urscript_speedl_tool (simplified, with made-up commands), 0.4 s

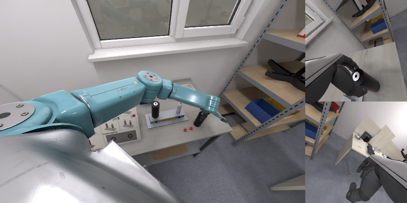R 568 359 59, 0 100 0, 98 0 -20, 22, tips 16 21 106, 17 72 108, 6 44 74. L 314 528 364, -1 100 0, -55 0 -83, 52, tips 15 -12 125, 24 -81 126, 7 -78 126. Base. Head 36 48. Camera 640, 0 74 67, 100 0 0

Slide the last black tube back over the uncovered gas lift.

right: speedl(in_tool([0.000, 0.000, 0.000, 0.00, 0.00, 0.00]), a=5)
right: rq_move(196)
right: set_thumb([0.000, 0.000, 0.000])
right: set_index([0.000, 0.000, 0.000])
right: set_middle([0.000, 0.000, 0.000])
left: speedl(in_tool([0.000, 0.000, 0.012, 0.00, 0.00, 0.00]), a=5)
left: rq_move(140)
left: set_thumb([-0.001, 0.001, 0.000])
left: set_index([0.000, 0.020, 0.000])
left: set_middle([0.000, 0.003, 0.000])
set_base([0.000, 0.000, 0.000])
set_head([0.00, 0.00])
